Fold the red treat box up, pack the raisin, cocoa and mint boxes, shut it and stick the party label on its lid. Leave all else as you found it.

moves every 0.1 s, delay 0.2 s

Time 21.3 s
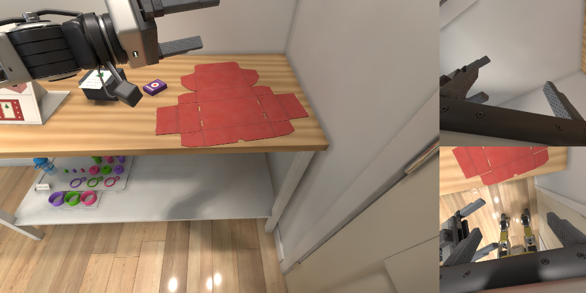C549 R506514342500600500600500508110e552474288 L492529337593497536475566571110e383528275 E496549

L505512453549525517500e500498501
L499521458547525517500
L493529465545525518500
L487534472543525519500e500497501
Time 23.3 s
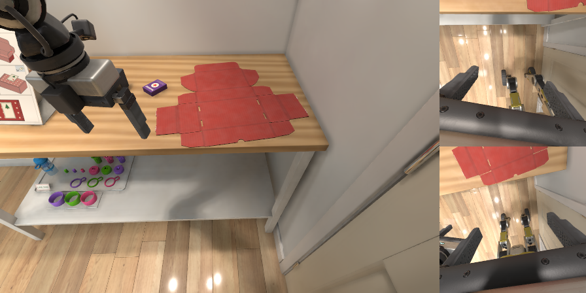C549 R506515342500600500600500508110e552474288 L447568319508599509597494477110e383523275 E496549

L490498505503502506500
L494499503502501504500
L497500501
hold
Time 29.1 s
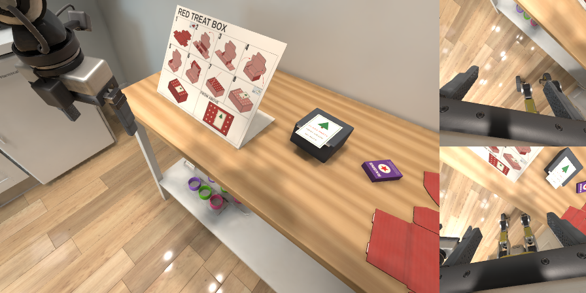C549 R506515342500600500600500508110e550474290 L442566321499599514596505474110e382522272 E496549

B500500420
B500500418
B500500418
B500500418
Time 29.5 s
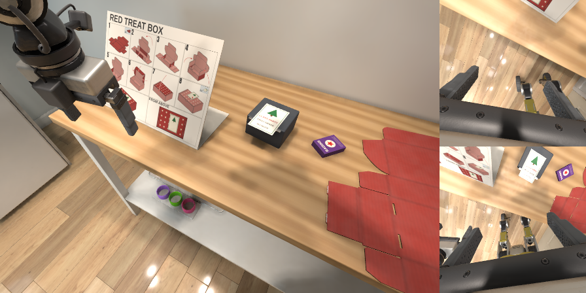C549 R506515342500600500600500508110e550474290 L442567321499599513596505474110e382522271 E496549

B500500419
B500500421
B500500424
B500500428
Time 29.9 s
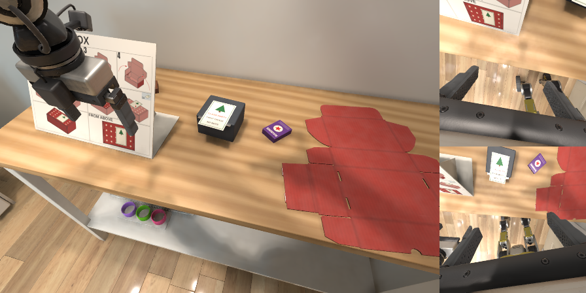C549 R506515342500600500600500508110e552474288 L442567321499599513596505474110e383522275 E496549

B500500432
B500500438
B500500444
L499500500 B500500450
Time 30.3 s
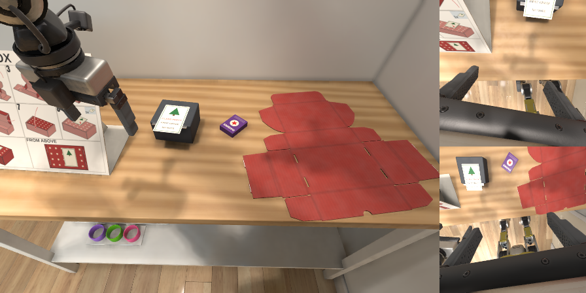C549 R506515342500600500600500508110e552474288 L442567321499599513596505474110e383522275 E496549

B500500457
B500500465
R499500500 B500500473
B500500481
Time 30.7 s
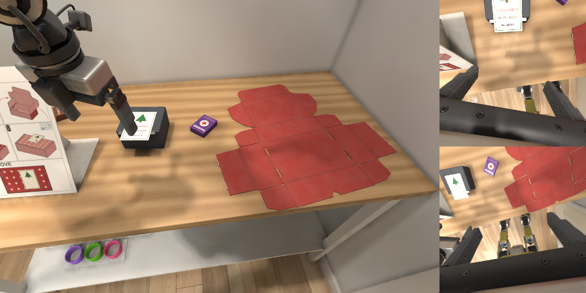C549 R506515342500600500600500508110e551474289 L442566321499599514596505474110e382522273 E496549

R499500500 L499500499 B500500489
R499500500
hold
hold
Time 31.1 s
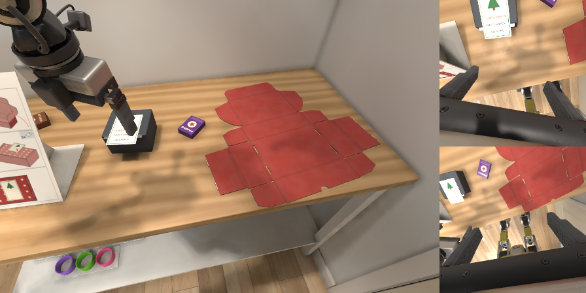C549 R506515342500600500600500508110e552474289 L442567321499599514596505474110e383522275 E496549

hold
R500500500
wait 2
R510509500500501500497 L506507510502501499497
R520520500500503500492 L513515521505503498492
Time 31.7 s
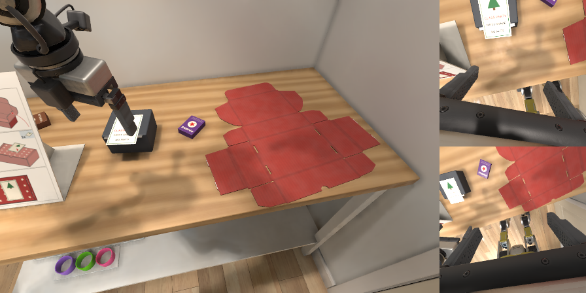C549 R506515342500600500600500508110e552474289 L442566321499599514596505474110e383522275 E496549

R530529501500504501500e536505501 L519522530506505497500
R535534501500504501495e544512503 L522525536508506495496
R537536500500504501500e544516502 L524527539509506495500
R537536500500505501495e543519502 L524527540509506495495
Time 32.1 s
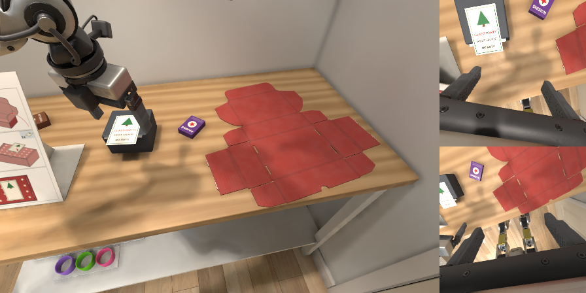C549 R515524342499600500600501504097e561475289 L448574331503598520595503469098e386525279 E496549

R538536500500505501500e539520500 L524527540509506495500
R538536500500505501495e536520498 L524527539509506495495
R537536500500505500500e534522497 L524527539509506495500
R537536500500505500495e534526497 L524526539509506495495
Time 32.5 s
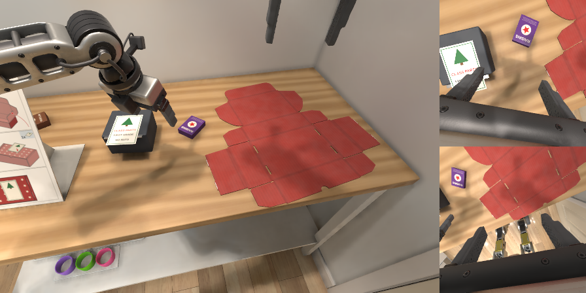C549 R532540342498600500600502497087e580483289 L458585348513594532592501461088e393532286 E496549

R538536500500504501500e531525494 L524527539509506495500
R538536501500504501495e529526492 L523526538509506495500
R537536500500505500500e528531493 L519521531508505496500
R536536500500505501495e526530491 L513514522506503497500
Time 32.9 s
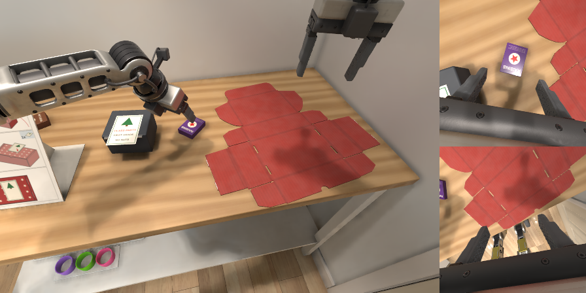C549 R548556343496600501599504490077e594493287 L469597365523588542588500452083e403540292 E496549

R537536500500505501500 L507507512
R538536500500504500495 L502502504502500499497
R537536500500504500500 L500499500501500500497
R537536500500505501495e516525489
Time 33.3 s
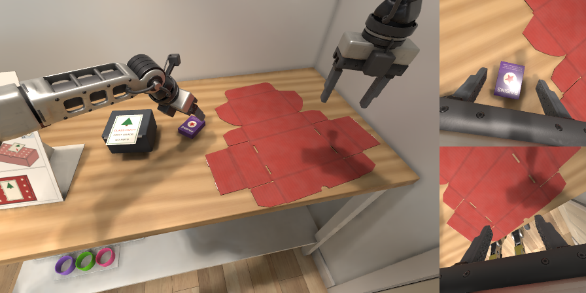C549 R566574343495600501598505482067e607508282 L474603373528584547586500449080e411545294 E496549

R538536500501505501500
R537535500501505500500
R529528500500504500500
R520520500
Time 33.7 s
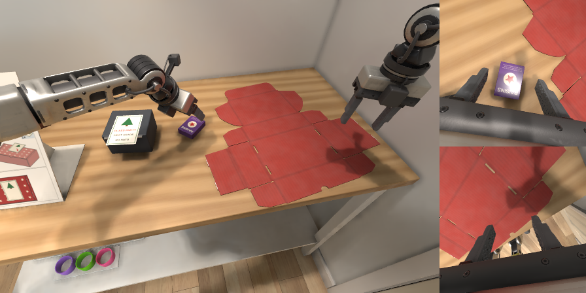C549 R581588343494600501597506476062e612516279 L473603373527584547586500449080e411545294 E496549

R511511500500501500500
R504503500501501500497
hold
R499499500500500500500
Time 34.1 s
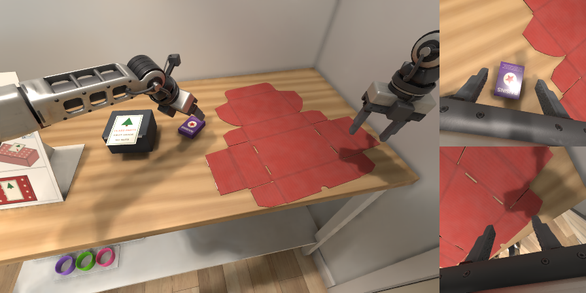C549 R588595343494600502596506473062e614520277 L473603373527584547586500449080e411545294 E496549

hold
R500500501
hold
hold
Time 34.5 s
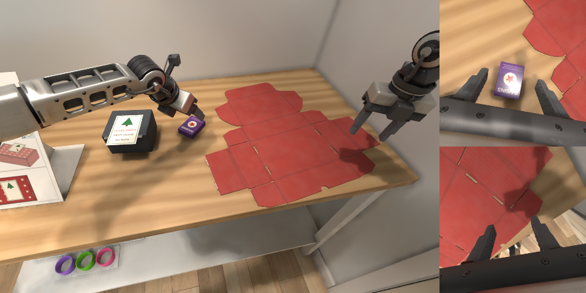C549 R588595343494600502596506472059e615520277 L473603373527584547586500449080e411545294 E496549

hold
L501510500
L501521500500500500497
L501528500
L500529501
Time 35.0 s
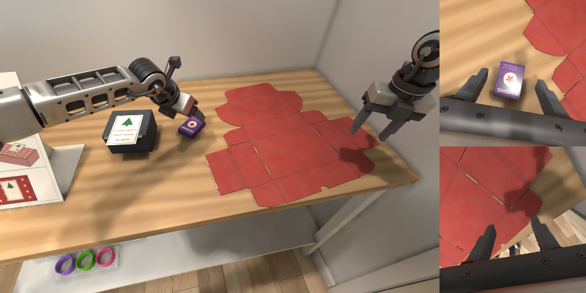C549 R588595343494600502596506472059e614520277 L474606373527584547586500449080e411546294 E496549

L500525500500500500497
L500518500
L500509500500500500497
hold
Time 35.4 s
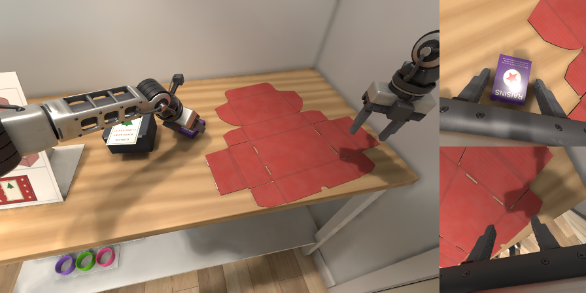C549 R588595343494600502596506472059e615520277 L474617373527584547586500449074e414552294 E496549

hold
L500499500500500500497
hold
L499500500500500500497
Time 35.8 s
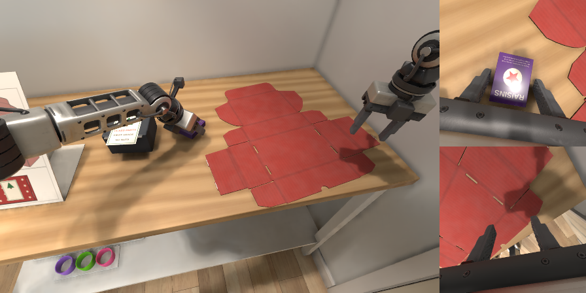C549 R588595343494600502596506472059e615520277 L474618373527584547586500449068e415553294 E496549

hold
L500500500500500500497
hold
L500500500500500500497
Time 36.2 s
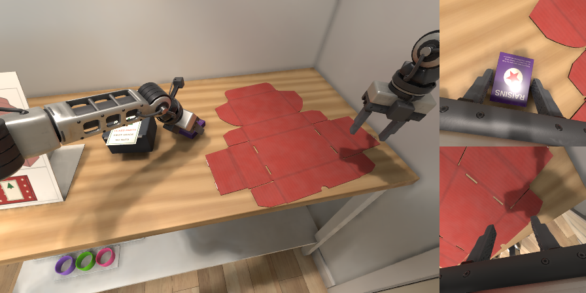C549 R588595343494600502596506472059e615520277 L474618373527584547586500449062e415553294 E496549

hold
L500500500500500500497
hold
L500500500500500500497
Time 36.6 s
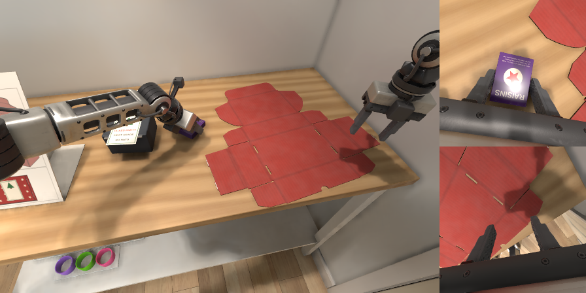C549 R588595343494600502596506472059e615520277 L474618373527584547586500449056e415553294 E496549

hold
L500500500500500500497
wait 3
L500487499500500500490
L500474495
L499472481500498500500
L498478465500496500500
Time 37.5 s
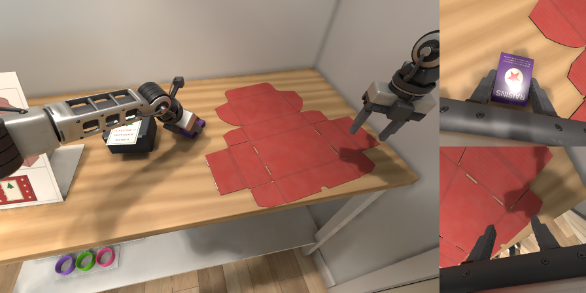C549 R588595343494600502596506472059e615520277 L474616373527584547586500449053e414552294 E496549

L496488454500494500500
L493496450500494499500
L485501451500493499500
L477501454499493500500
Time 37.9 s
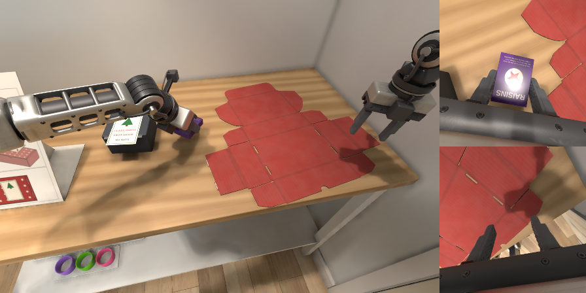C549 R588595343494600502596506472059e615520277 L473606357524584549589500455053e400547288 E496549

L471502457499492500500
L467502460499492500500
L464502461500492500500
L463501462500493500500
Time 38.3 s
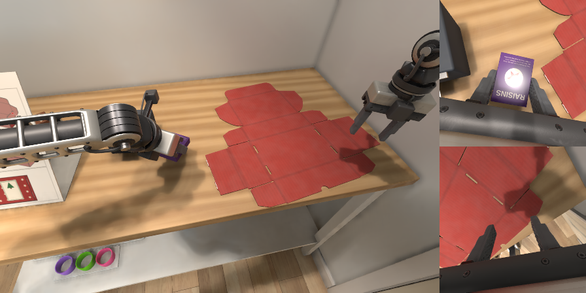C549 R588595343494600502596506472059e615520277 L464606340520584551593500464053e390548279 E496549

L461501466499493501500
L457500472499493501500
L452501480500493500500
L451503487500493500500
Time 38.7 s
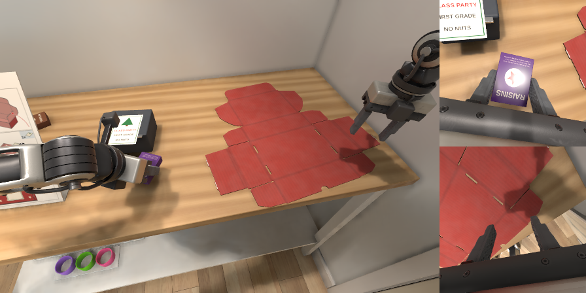C549 R588595343494600502596506472059e615520277 L446607322513584553597500476053e375544258 E496549

L456514492500495500500
L465525494500496500500
L480527496
L494521499500499500520
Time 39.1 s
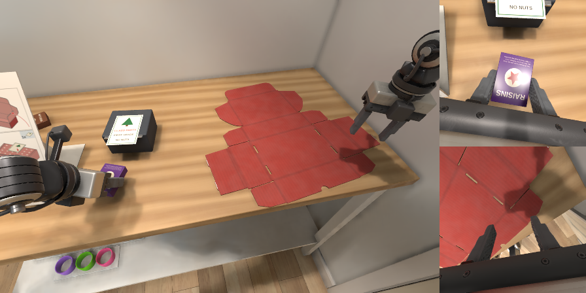C549 R588595343494600502596506472059e614520277 L426611317509584554599500484053e369540243 E496549

L500511500
hold
hold
hold
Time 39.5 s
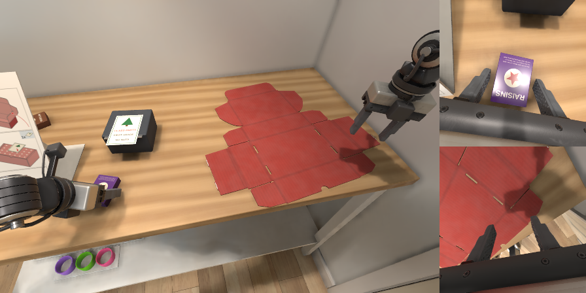C549 R588595343494600502596506472059e614520277 L423618316508584554599500486073e369541243 E496549

hold
R511512502 L502486500
R523524504 L507474500499499500500
R527527505 L524473500496497500500
R522523505 L540479500493495499497
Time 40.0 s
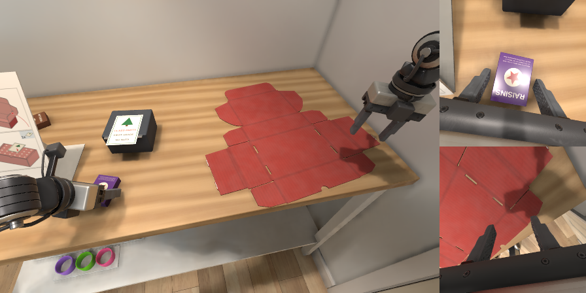C549 R590597344494600502596506472059e615520277 L423616316508584554599500486073e369541243 E496549

R513513503 L550488500492494498500e519513549
R505504501 L553497499491493498500
L554500498491493498500
L555500498491493498497
